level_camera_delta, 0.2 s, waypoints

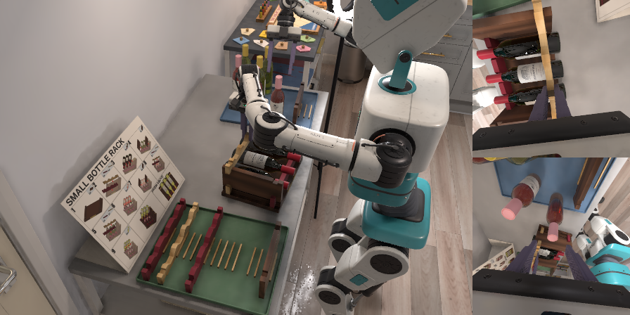R 164 789 1396, -12 84 -54, 98 1 -21, 72. L 37 916 1144, 0 100 1, -92 0 39, 15. Base. Camera 1060, 0 67 75, 100 1 0

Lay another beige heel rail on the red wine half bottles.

R500500500 L500506500500500500486
